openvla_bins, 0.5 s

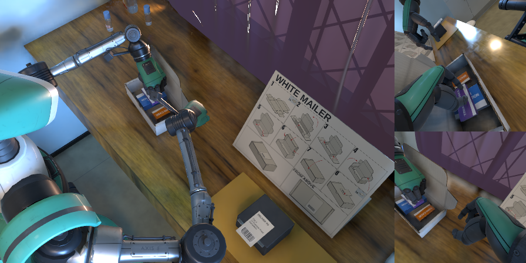R -38 -35 1290, -26 33 91, 63 -65 42, 15, tips 15 26 124, 15 68 125, 6 44 74, -10 40 66, -21 39 59. L -159 -125 1430, 0 54 84, -56 -70 45, 8, tips 16 -30 124, 15 -62 125, 7 -44 75, -10 -40 66, -22 -39 60. Base. Camera 1185, 0 -55 -84

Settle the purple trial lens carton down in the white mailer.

137 106 158 145 129 162 41 128 128 128 128 128 128 128 128 128 128 128 128 128 128 128 128 128 128 128 128 128 23 128 127 128 128 127 128 128 128 128 128 128 128 128 128 128 128 128 128
